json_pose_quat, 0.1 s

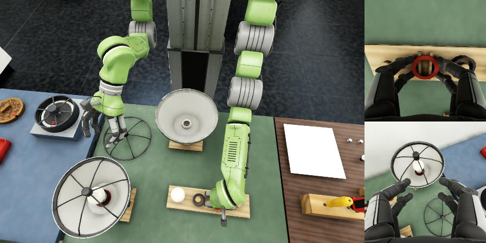R 479 -245 340, 62 -25 -74, -38 -93 0, 57, tips 18 -37 146, 18 36 147, -18 36 147, -18 -36 147. L 582 160 27, 0 0 -100, 0 -100 0, 43, tips 18 30 146, 18 -30 146, -18 -31 146, -18 30 147. Base. Camera 697 40 890, -48 -7 -88, -12 99 -2
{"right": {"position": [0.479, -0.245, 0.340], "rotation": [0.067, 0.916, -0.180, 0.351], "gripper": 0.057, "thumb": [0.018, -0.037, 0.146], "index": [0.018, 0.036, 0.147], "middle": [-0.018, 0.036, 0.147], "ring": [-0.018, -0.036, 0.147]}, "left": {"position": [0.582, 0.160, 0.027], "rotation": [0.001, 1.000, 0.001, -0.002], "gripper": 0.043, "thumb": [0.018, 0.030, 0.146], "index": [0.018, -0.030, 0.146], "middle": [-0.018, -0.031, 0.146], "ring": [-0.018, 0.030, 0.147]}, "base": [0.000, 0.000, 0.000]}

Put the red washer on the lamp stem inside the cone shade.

{"right": {"gripper": 0.058, "thumb": [0.018, -0.038, 0.146], "index": [0.018, 0.037, 0.147], "middle": [-0.018, 0.037, 0.147], "ring": [-0.018, -0.037, 0.147]}, "left": {"position": [0.582, 0.161, 0.026], "rotation": [0.000, 1.000, 0.001, -0.002], "gripper": 0.025, "thumb": [0.018, 0.015, 0.143], "index": [0.018, -0.008, 0.140], "middle": [-0.018, -0.009, 0.140], "ring": [-0.018, 0.010, 0.141]}}
